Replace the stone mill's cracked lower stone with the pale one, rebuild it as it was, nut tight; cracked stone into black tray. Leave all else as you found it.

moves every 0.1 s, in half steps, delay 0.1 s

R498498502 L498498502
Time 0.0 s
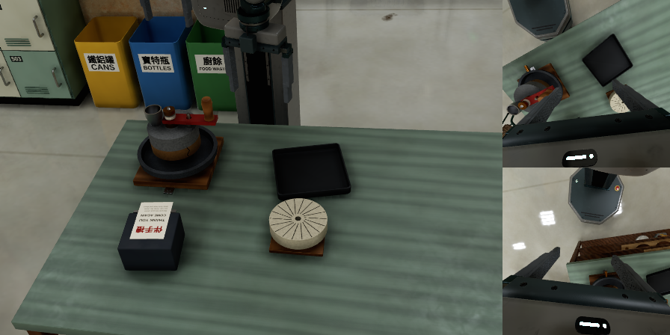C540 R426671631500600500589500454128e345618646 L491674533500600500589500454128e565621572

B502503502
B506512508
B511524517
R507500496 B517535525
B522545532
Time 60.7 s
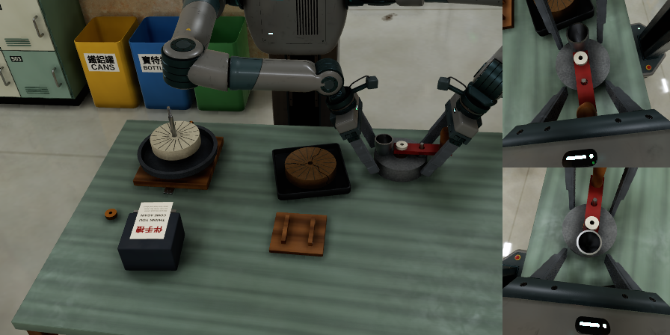C540 R560729532545589492482500402094e447657548 L589729527455589509518500598094e672648585

R526498498 L467500509
R526498498
hold
R524498498498500494496
L469498510502502506496
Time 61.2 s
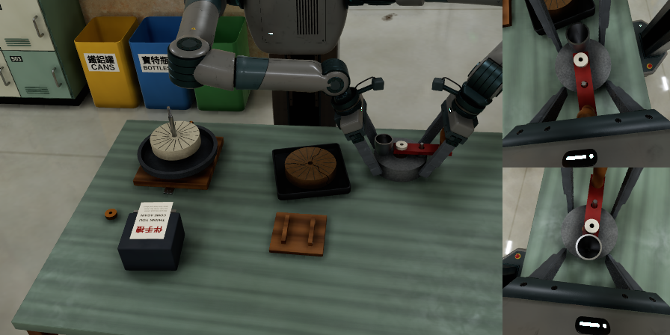C540 R562730532542591493482500402097e450657548 L588729527458590508518500598097e671648584

hold
hold
hold
hold
R524490500 L471490512
R526484502 L471480512
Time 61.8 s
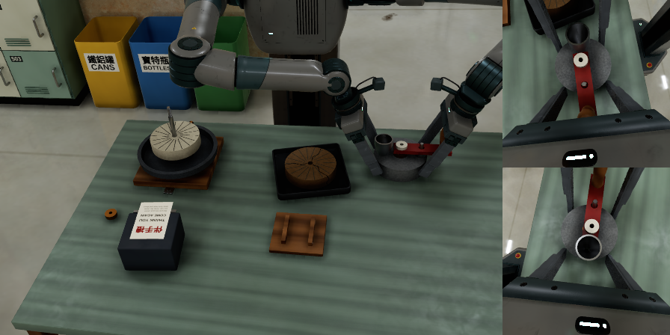C540 R562730532541591493482501402097e450657548 L588729527459591508518500598097e671647583

R526472502 L471470514
R522458502497502490500 L469456514
R512436505 L457434515
R496422506e470464504 L441422515
R463418507 L408420519
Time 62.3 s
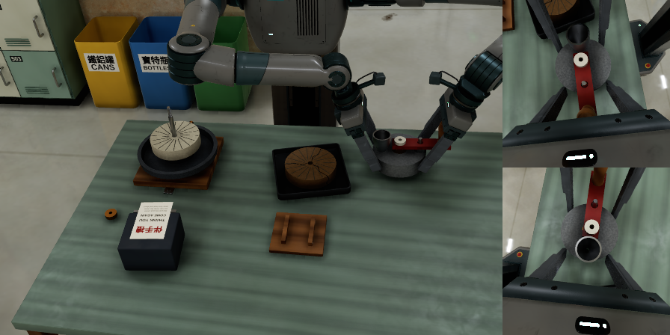C540 R560725532540591493482500402097e450654548 L587724528460591508518500598098e671647584

R435424511 L380428521
R413432513 L358436523e455456432
R403438514 L349440526e442450423
R402438516 L347440526e434448421
R402440516 L347440526e428450420
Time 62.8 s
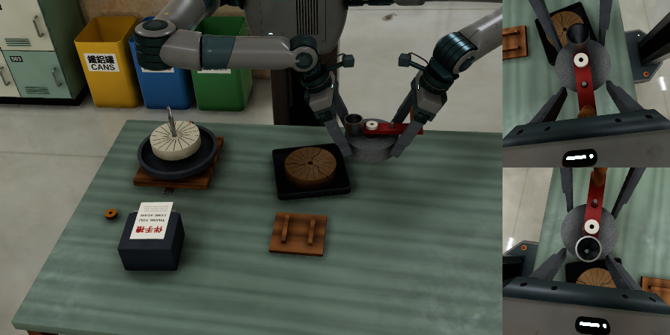C540 R541713535540591493482500402097e432645551 L567712530460591508518499598098e665639574

R402440516 L347440526e422448422
R400440516 L347440526e414448423
R400440516 L347440526e408446426
R400440516 L347440526e403448430
R400440516 L347440526e397448434
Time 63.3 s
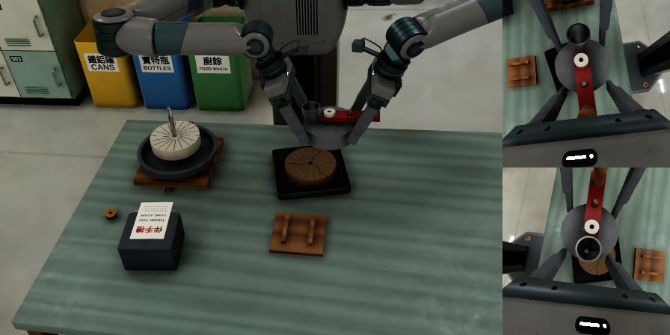C540 R515704538540591493482500402097e408640562 L542703533460591508518499598098e649626559

R401442514 L347440526
R401442514 L347440526
R401442514 L346440524
R399442514 L346440524e381456456
R401442514e415506589 L345440526
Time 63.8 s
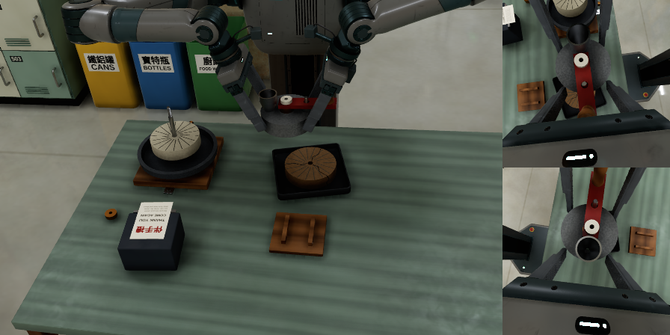C540 R490695541540591493482500402097e386638577 L516693536461591508518499598098e627614547

R400442516e420506592 L347438526
R400442516e428502593 L347438526
R401442514 L347438526499502514500
R401444514 L348438524
R403444514 L348438524
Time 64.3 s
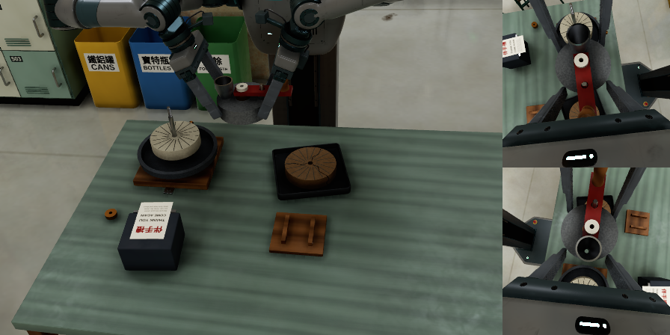C540 R464685544541591493482500402097e370638597 L490684540461592508518499598098e602604542

R403444514 L347438526
R403444514 L349438526
R402444516e466506576 L349438526499500514500
R402446516 L349442526
R404454516 L351450526e377496510
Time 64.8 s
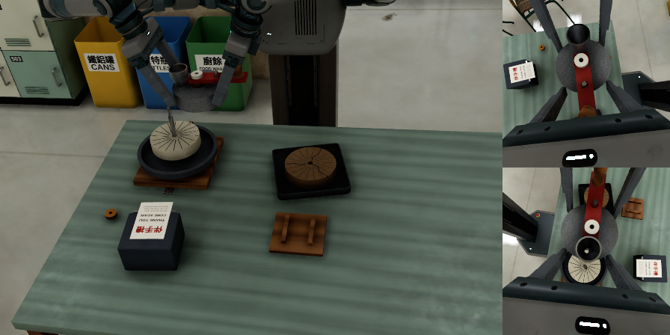C540 R438676547541591493482500402097e361639614 L464675543461592508518499598098e578599541

R419482514 L366478523e389508507
R439514509 L386510521e407520503
R471536506 L418532518e436528495
R500540502 L445536514
R518524499 L465520511
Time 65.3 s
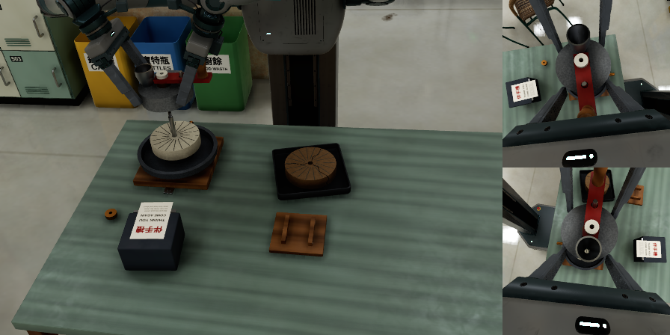C540 R419678550541591492482500402097e356642627 L445677545461592508518499598098e557600543

hold
hold
hold
hold
hold
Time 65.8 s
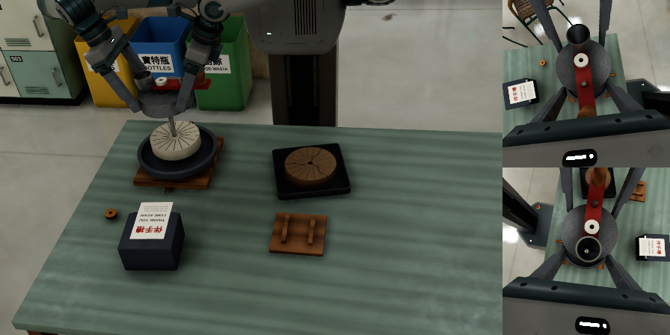C540 R418681550541591492482500402097e355644628 L444680545460591508518499598098e555601542

R532488497 L477486508
R534492497 L479490508
R534502497 L479502508
R532516497 L479514508
R530526498 L477526510
R530534498 L475530510
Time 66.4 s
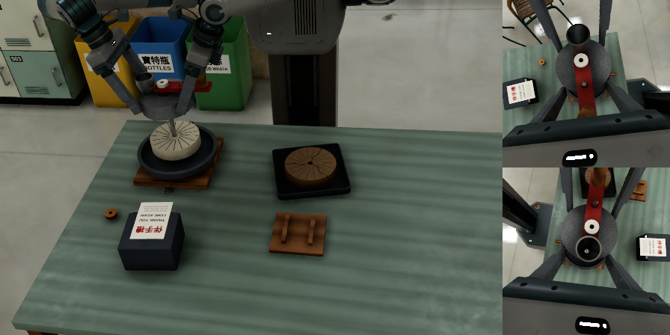C540 R419683550541591492481500402097e355645628 L445682545460591508518499598098e555602541

R530536500 L475532510
R530536498 L477530510
R530534500 L475528512
R530530500 L475524512
R530518500 L475512512
